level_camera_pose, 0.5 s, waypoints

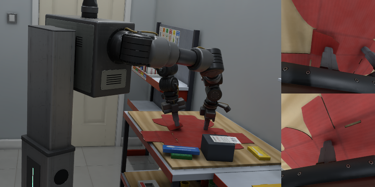R 380 571 1764, -1 96 26, -3 26 -96, 0. L 228 553 1736, 30 95 5, 94 -30 16, 0. Base. Camera 599, 2 23 97, 100 -8 0
R595643691499596526497526404000 L557638684530595505594470516000 B500500500

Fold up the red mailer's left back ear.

R595644691499597526497526403000 L558641684528596505595472516015
